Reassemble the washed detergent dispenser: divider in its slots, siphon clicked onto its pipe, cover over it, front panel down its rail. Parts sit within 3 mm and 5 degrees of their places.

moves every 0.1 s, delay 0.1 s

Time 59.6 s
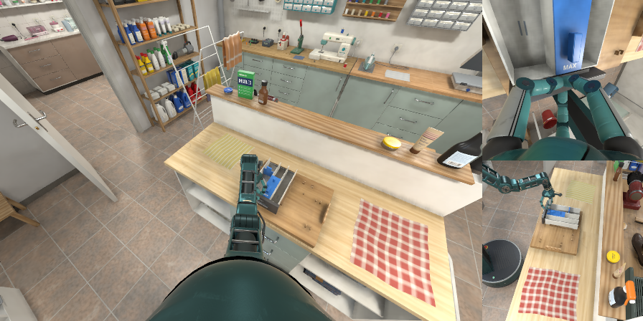C549 R523689362538589475539460417007t500494646i504502651m479512652e503631296

R500500500
hold
hold
Rt500513491i472484472m534480475
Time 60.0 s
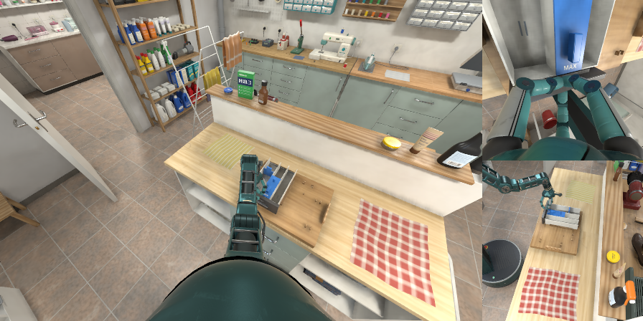C549 R523689362538589475539460417007t500494646i504502651m479512652e503631296

Rt500499500i489494489m520488489
Rt500483505i513507500m502499499
Rt500477506i521512502m495503501
Rt500479506i523513503m494504501
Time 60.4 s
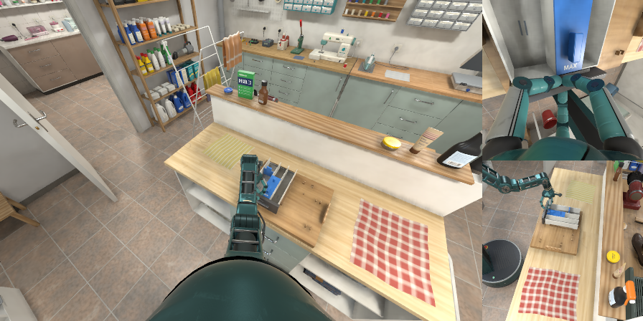C549 R523689362538589475539460417017t500484649i509505649m479512652e503631296

Ri517510502m494504501
Rt500491503i506503501m497502501
Rt500490503i499500500m499500500
R500498500t500490503
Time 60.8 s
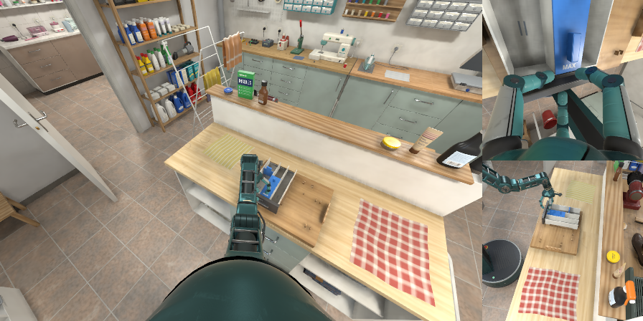C549 R523689363538589475539461417042t500475651i528516653m473516653e503631297

R500490500t500489503m501499500
R499477501501500499500t500493500i504502500m496502500
R497462501504500499500t500492499i509505500m491505500
R495458500507500498500t500492499i511506500m489506500
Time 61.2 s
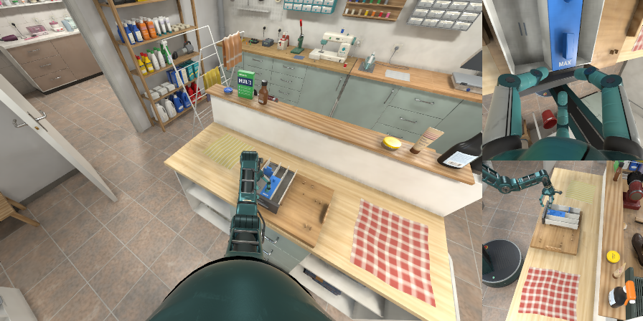C549 R522682362538589476539461416051t500463653i528516652m472516653e503631295

R494462499508500498500
R495473500506500499500
R497483501504501499500
R498492501
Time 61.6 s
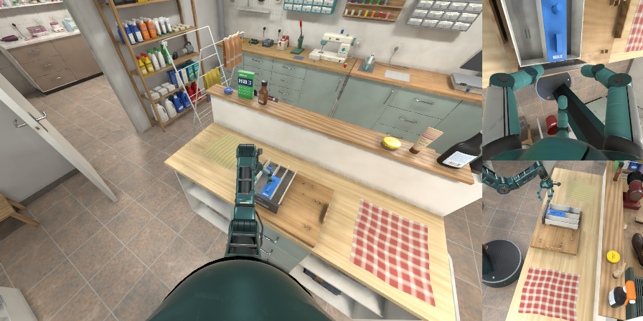C549 R521668363540591486538470413070t500457653i537521653m463521653e501633294

R499497501
R500498500500500500500
hold
hold
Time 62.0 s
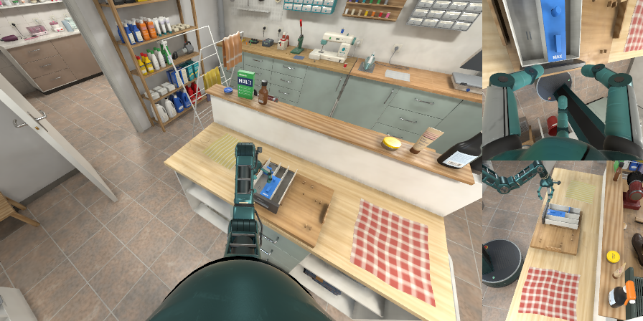C549 R520666363540591487537471412070t500456653i537522652m463522653e501633294

hold
hold
hold
hold
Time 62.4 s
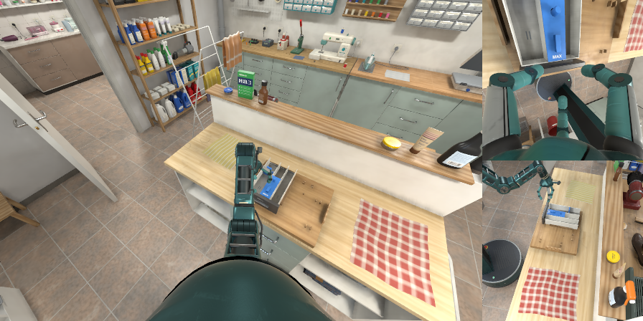C549 R520666363540591487537471412070t500456653i537522652m463522653e501633294

hold
hold
hold
hold
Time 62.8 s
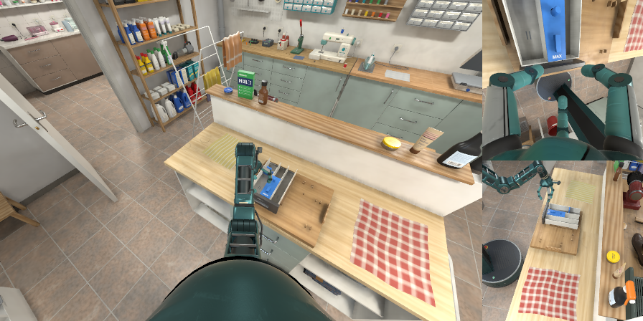C549 R520666363540591487537471412070t500456653i537522652m463522653e501633294

done
